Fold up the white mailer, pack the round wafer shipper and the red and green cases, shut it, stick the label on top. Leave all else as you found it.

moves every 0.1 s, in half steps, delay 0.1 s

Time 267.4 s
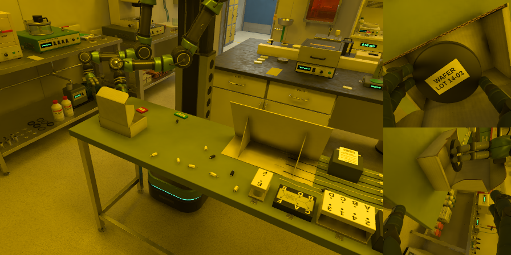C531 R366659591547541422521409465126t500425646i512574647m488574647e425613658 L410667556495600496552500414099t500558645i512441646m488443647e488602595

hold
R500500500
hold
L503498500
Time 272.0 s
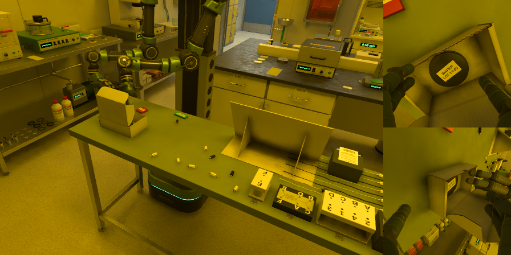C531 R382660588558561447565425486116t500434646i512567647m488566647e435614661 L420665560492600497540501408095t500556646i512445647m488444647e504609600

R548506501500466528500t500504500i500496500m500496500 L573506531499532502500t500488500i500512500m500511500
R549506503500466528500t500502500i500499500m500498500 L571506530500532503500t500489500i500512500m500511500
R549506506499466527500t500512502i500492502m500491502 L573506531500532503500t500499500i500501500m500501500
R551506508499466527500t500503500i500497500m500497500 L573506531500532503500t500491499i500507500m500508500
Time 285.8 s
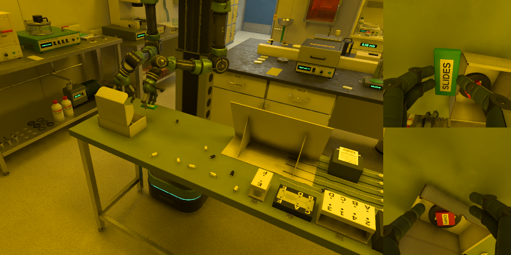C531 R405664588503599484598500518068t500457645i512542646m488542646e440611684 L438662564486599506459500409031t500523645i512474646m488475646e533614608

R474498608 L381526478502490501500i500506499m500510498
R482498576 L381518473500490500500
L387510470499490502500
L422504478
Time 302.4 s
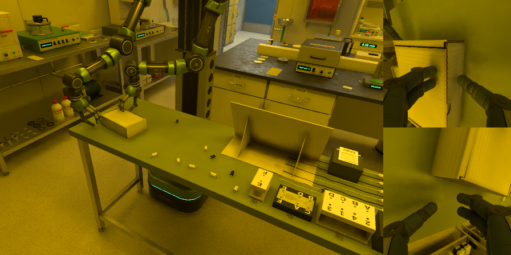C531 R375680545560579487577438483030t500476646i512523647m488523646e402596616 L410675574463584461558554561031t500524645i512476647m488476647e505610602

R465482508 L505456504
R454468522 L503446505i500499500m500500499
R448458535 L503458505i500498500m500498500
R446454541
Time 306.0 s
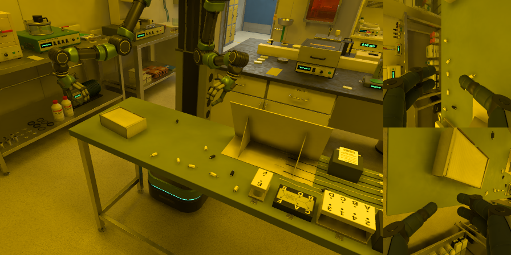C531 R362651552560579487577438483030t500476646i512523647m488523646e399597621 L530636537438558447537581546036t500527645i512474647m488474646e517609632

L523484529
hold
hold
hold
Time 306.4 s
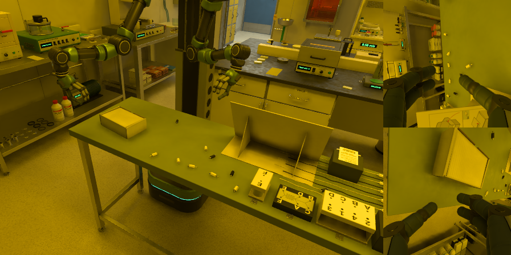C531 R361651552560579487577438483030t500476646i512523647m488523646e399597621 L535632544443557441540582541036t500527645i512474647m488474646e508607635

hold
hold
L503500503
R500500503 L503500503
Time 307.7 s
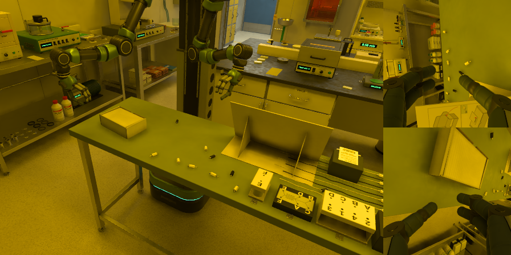C531 R368651549561578487577438484030t500476646i512523647m488523646e407597617 L542632544444558440539582542036t500527645i512474647m488474646e516607633

B490543513
B488548515
B487553517
B486558518
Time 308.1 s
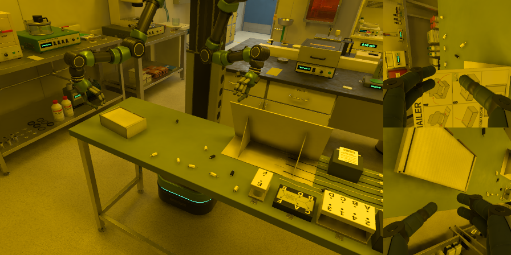C531 R393651538561579490578438488030t500476646i512523647m488523646e430597608 L567632540447557438537582544036t500527645i512474647m488474646e538607628

B485562519
B484564520
B484566521
B484567521
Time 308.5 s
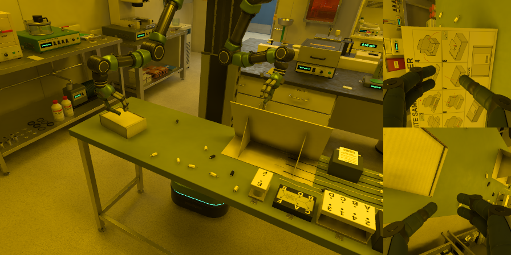C531 R427651525561579494578438492030t500476646i512523647m488523646e460597596 L601632537450557435535582546036t500527645i512474647m488474646e567607624

B484567521
B484566520
B484564520
B485560519
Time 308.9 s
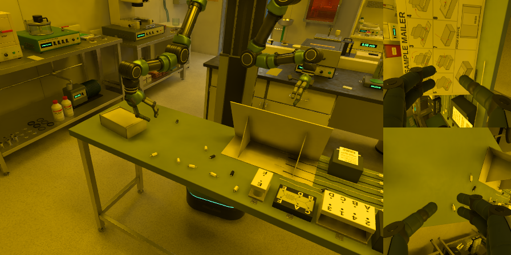C531 R465651513562579498579438497030t500476646i512523647m488523646e493597587 L638632536454557432531582548036t500527645i512474647m488474646e598607621

B486556518
B488552516
B489546514
B491539512
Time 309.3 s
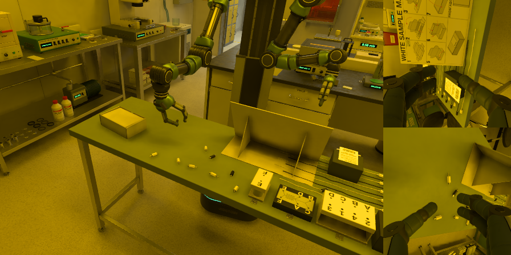C531 R496651505561579501579439501030t500476646i512523647m488523646e519597580 L668632538458557430529582550036t500527645i512474647m488474646e622607620

B492532510
B494525508
B496517505
B498509503
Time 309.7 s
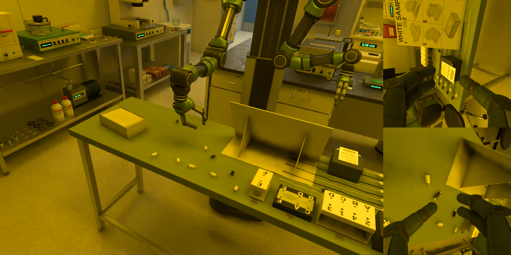C531 R514651501561579503579439504030t500476646i512523647m488523646e532597578 L684632539460557428527582550036t500527645i512474647m488474646e634607620

hold
hold
hold
hold
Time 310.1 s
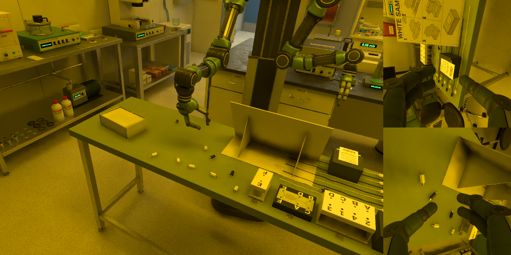C531 R515651501562579503579438504030t500476646i512523647m488523646e533597578 L685632539460557428527582550036t500527645i512474647m488474646e635607620

hold
hold
L512532469491500505500
L519566435480500512500
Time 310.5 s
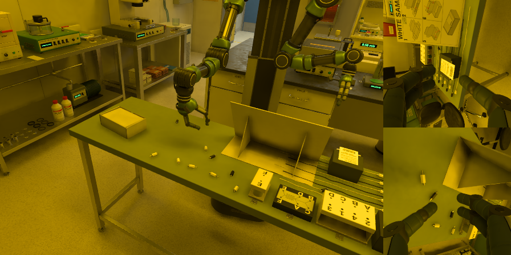C531 R515651501562579503579438504030t500476646i512523647m488523646e533597578 L685632540460557428527582550036t500527645i512474647m488474646e635607620

L524588414473500514500
L526594408472500516500
L527594406472500516500
L527594406472500516500
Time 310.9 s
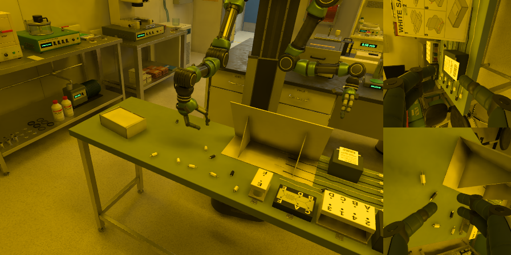C531 R515651501562579503579438504030t500476646i512523647m488523646e533597578 L689647524455541421520591537036t500527645i512474647m488474646e645611614

L527594406470498514500
L525588412473498514500
L518560440482498509500
hold
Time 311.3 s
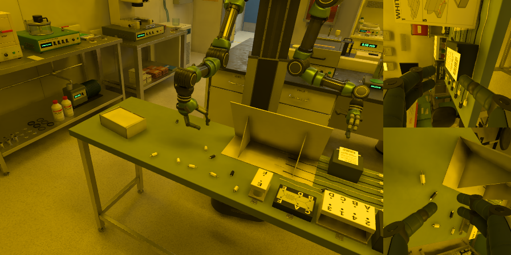C531 R515651501562579503579438504030t500476646i512523647m488523646e533597578 L694663507452523415510597520036t500527645i512474647m488474646e657613606

L502508494
hold
hold
hold
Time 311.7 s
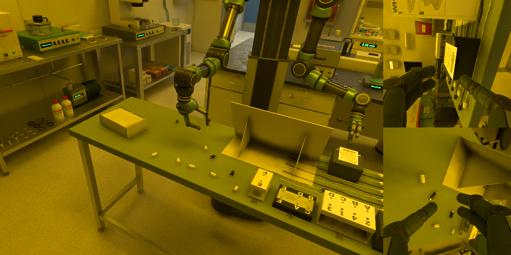C531 R515651501562579503579438504030t500476646i512523647m488523646e533597578 L694665505452521415510598519036t500527645i512474647m488474646e657613605

hold
L500498500
hold
L499498502
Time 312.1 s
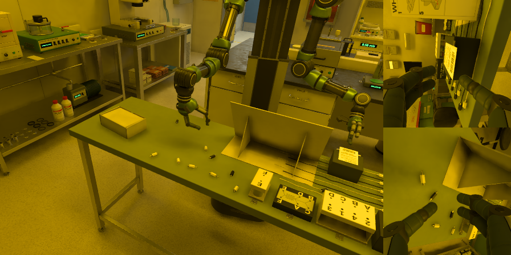C531 R515651501562579503579438504030t500476646i512523647m488523646e533597578 L694665505452521415510598519036t500527645i512474647m488474646e657613605

L499500502
hold
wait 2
L491510485
L482524468
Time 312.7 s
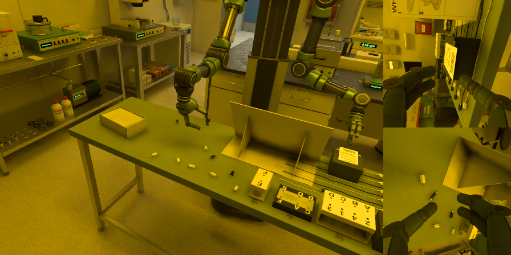C531 R515651501562579503579438504030t500476646i512523647m488523646e533597578 L693666504453521415510598519036t500527645i512474647m488474646e658613605

L474532456
L474530456
L479522462
L483514471
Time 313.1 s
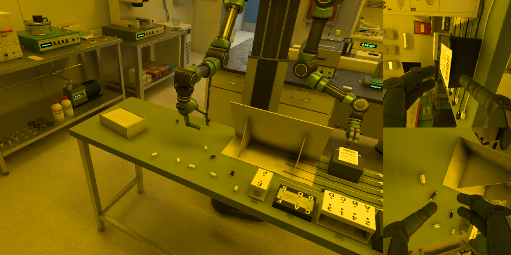C531 R515651501562579503579438504030t500476646i512523647m488523646e533597578 L689671497452521415510598519036t500527645i512474647m488474646e660614603

L485508475
L486506476
hold
L497500495
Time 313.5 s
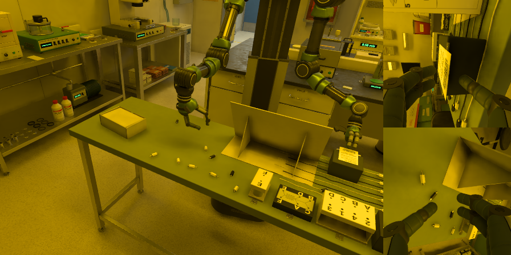C531 R515651501562579503579438504030t500476646i512523647m488523646e533597578 L686673491452521415510598519036t500527645i512474647m488474646e663614601

hold
Lt500496500i500505500m500504500
hold
Lt500495500i500505500m500504500
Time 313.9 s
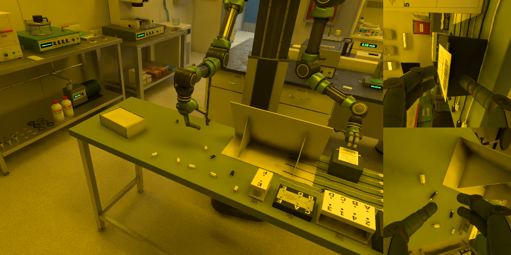C531 R515651501562579503579438504030t500476646i512523647m488523646e533597578 L686672491453521415510598519031t500525645i512477647m488477646e663614601

Lt500496500i500505500m500504500
Lt500496500i500505500m500504500
Lt500496500i500505500m500504500
Lt500496500i500505500m500504500
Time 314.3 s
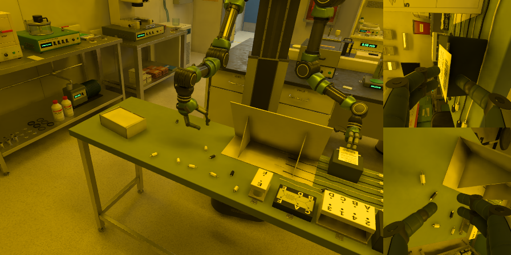C531 R515651501562579503579438504030t500476646i512523647m488523646e533597578 L686672491452521415510598519021t500520645i512482647m488481646e663614601

Lt500496500i500505500m500504500
Lt500496500i500505500m500504500
Lt500496500i500506500m500504500
Lt500496500i500506500m500504500
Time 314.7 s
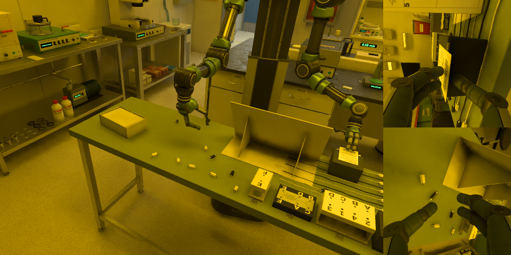C531 R515651501562579503579438504030t500476646i512523647m488523646e533597578 L686672491452521415510598519012t500515645i512488647m488485646e663614601

Lt500496500i500506500m500504500
Lt500496500i500506499m500504500
Lt500496500i500501499m500504500
Lt500496500i500500499m500504500
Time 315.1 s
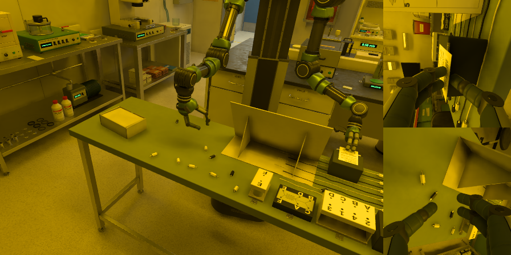C531 R515651501562579503579438504030t500476646i512523647m488523646e533597578 L686672491452521415510598519003t500511645i512492647m488490646e663614601

Lt500496500m500505500
Lt500496500m500505500
L502494504t500499499i500503499m500501499
L503488505t500496498i500506498m500504498
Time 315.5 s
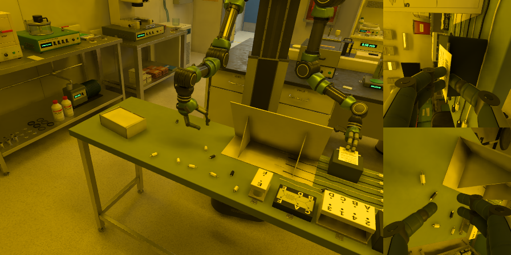C531 R515651501562579503579438504030t500476646i512523647m488523646e533597578 L686672491453521415510598519000t500508646i512491647m488492647e663614601

L504482508t500492495i500509497m500507496
L506478512t500490495
L507474516t500490495i500508497m500507497
L510470516
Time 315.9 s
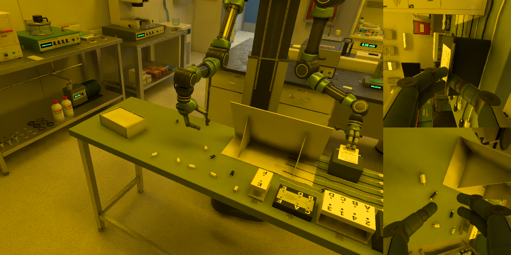C531 R515651501562579503579438504030t500476646i512523647m488523646e533597578 L687669492452521415510598519000t500506644i512494646m488493646e662614602

L509462518t500492497
L510458519t500494498i500505498m500506498
L511454522t500496498i500504498m500505498
L514450524
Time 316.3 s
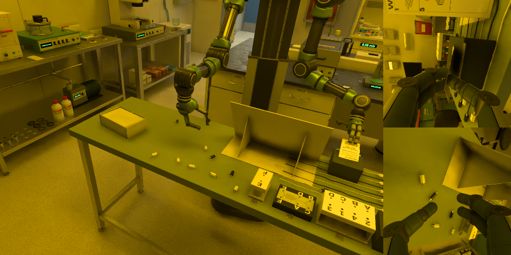C531 R515651501562579503579438504030t500476646i512523647m488523646e533597578 L689662496453521415510598519000t500506644i512494646m488493646e659614605

L514438530
L518430532t500495498
L514446524
Lt500494498i500505498
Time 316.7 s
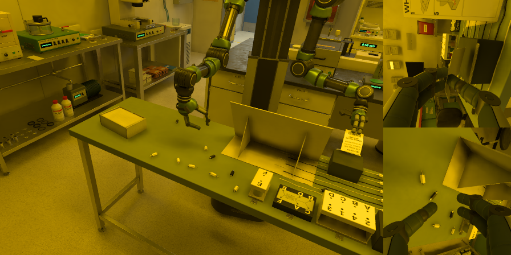C531 R515651501562579503579438504030t500476646i512523647m488523646e533597578 L692651501453521415510598519000t500507644i512494646m488493646e657613607

Lt500495498i500504498
hold
hold
L479462494i500505498
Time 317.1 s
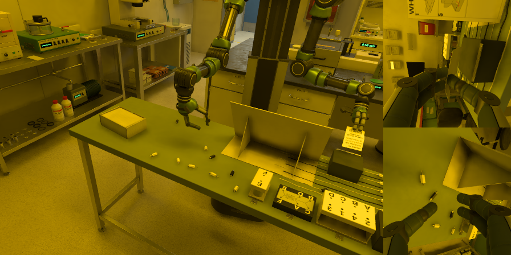C531 R515651501562579503579438504030t500476646i512523647m488523646e533597578 L692650501452521415510598519000t500507644i512494646m488493646e657613607

L459424484500498500500
L440398479501498498500
L434396480
L428400480503500500500t500494498i500506498
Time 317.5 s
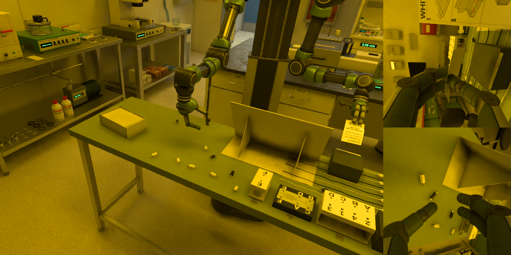C531 R515651501562579503579438504030t500476646i512523647m488523646e533597578 L683635497454522414510597520000t500507644i512494646m488493646e655613611

L425402481503500500500t500495498i500505498
L419406483
L415412485500500500500
L408418490500498500500
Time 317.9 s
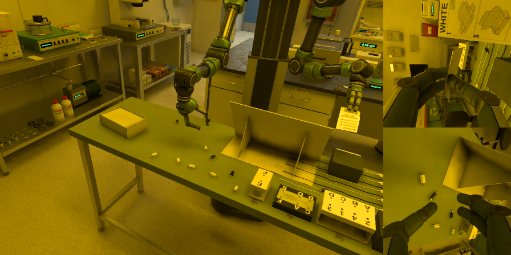C531 R515651501562579503579438504030t500476646i512523647m488523646e533597578 L669619494454524414511597522000t500507644i512494646m488493646e658613613

L403424493t500494497i500506497
L397430496499498502500t500495498
L393438501i500505497
L391444507496498502500i500505498
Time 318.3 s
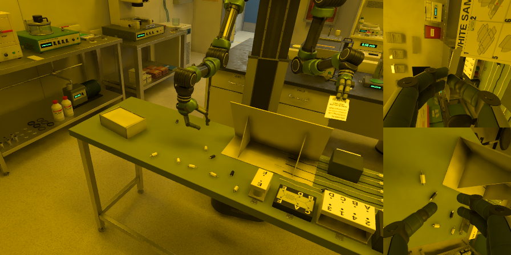C531 R515651501562579503579438504030t500476646i512523647m488523646e533597578 L650606493456524414511597522000t500507644i512494646m488493646e662613614

L389452513496496502500
L386458520495496503500
L383466526495496503500
L384472532493496502500
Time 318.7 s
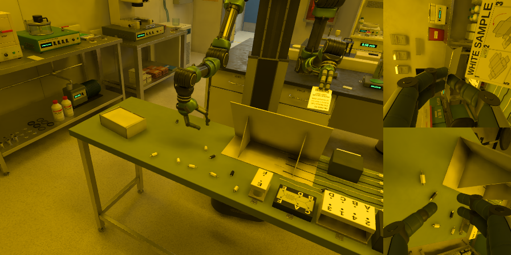C531 R515651501562579503579438504030t500476646i512523647m488523646e533597578 L630598495458522412509598520000t500507644i512494646m488493646e668613614

L384476538492496504500
L385482543492494504500
L393488547492494504500
L425492535
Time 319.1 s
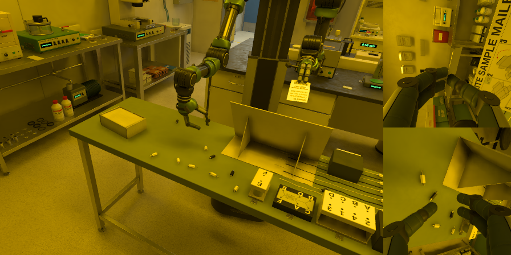C531 R515651501562579503579438504030t500476646i512523647m488523646e533597578 L609595502462517409507599516000t500507644i512494646m488493646e673613610

L464496519
hold
hold
hold
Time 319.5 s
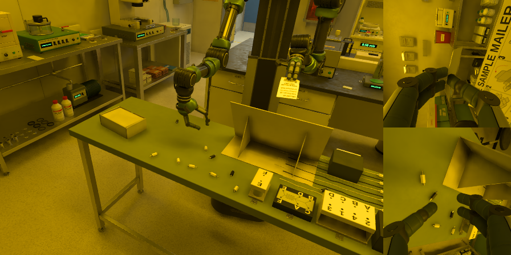C531 R515651501562579503579438504030t500476646i512523647m488523646e533597578 L604594504462516409506599514000t500507644i512494646m488493646e673613609

hold
hold
B501498499
B502493497
B504485495
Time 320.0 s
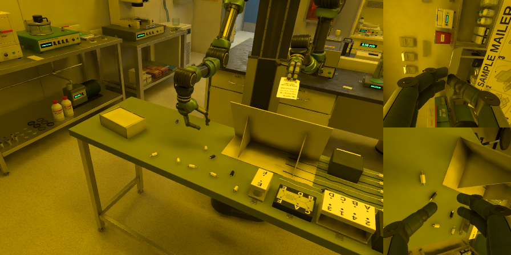C531 R514651501562579503579438504030t500476646i512523647m488523646e532597578 L604594504462516409506599514000t500507644i512494646m488493646e671613608

B505477492
B507469489
B509462486
B511456484
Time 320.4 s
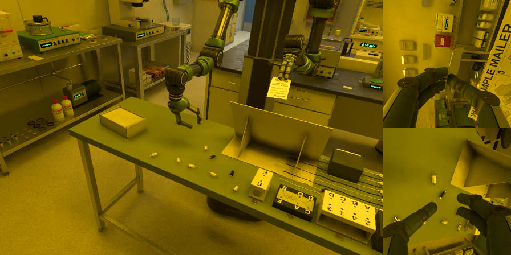C531 R500651504561579501579439501030t500476646i512523647m488523646e517597581 L589594505459516410506599514000t500507644i512494646m488493646e657613607

B512451482
B513447480
B513443478
B514439477
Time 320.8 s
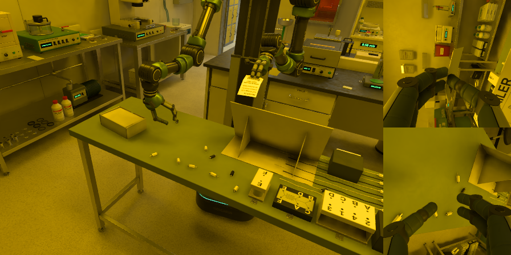C531 R469651512562579498579438497030t500476646i512523647m488523646e490597588 L559594507454516413507599514000t500507644i512494646m488493646e632613605

B515437477
B515436476
B514436476
B514436476
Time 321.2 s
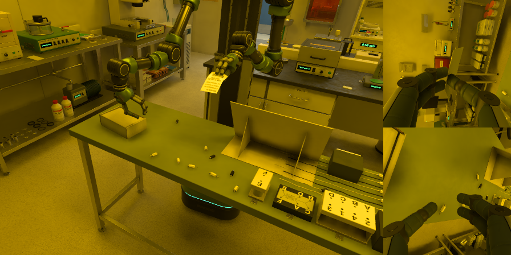C531 R432651524561579493578438491030t500476646i512523647m488523646e458597598 L521594513448516416508599513000t500507644i512494646m488493646e601613605

Lt500496499i500506497m500504499 B515438477
L505498504 B514441478
B513445480
B512450481
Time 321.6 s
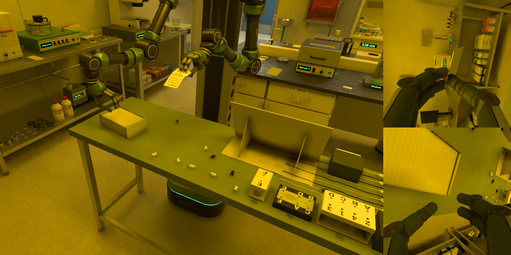C531 R397651538561579489577438486030t500476646i512523647m488523646e429597610 L485594521442516420509599513000t500507645i512495646m488492647e573613607

B511455483
B509461485
B508467488
B506474491
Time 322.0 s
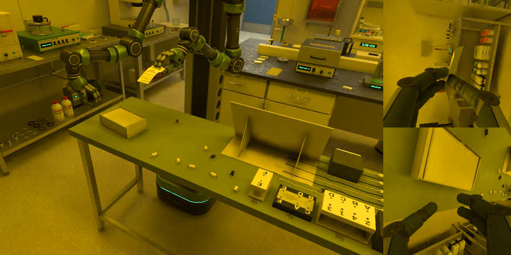C531 R375651549560579486577438482030t500476646i512523647m488523646e414597617 L462594527439516422510599512000t500507645i512495646m488492647e557613609

B504482493
B503490496
hold
hold
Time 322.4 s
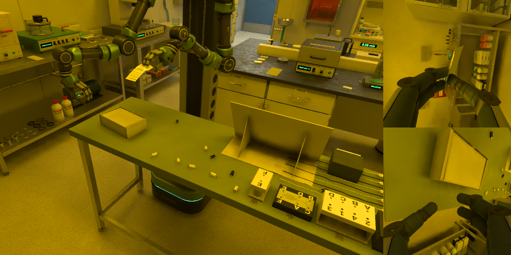C531 R364651554560578485576438481030t500476646i512523647m488523646e405597622 L451594531437516424510599512000t500507645i512495646m488492647e547613610

hold
Lm500505497
hold
hold
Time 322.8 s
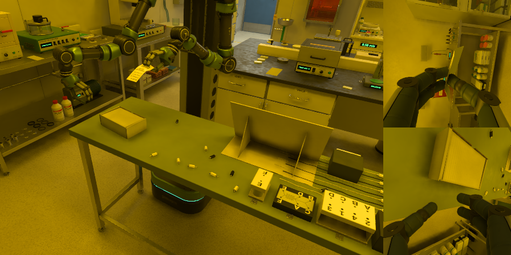C531 R365651554560579485576438481030t500476646i512523647m488523646e405597621 L452594530437516424510599512000t500507645i512495646m488493646e548613610

hold
hold
hold
R534504515500514500500 L482532519
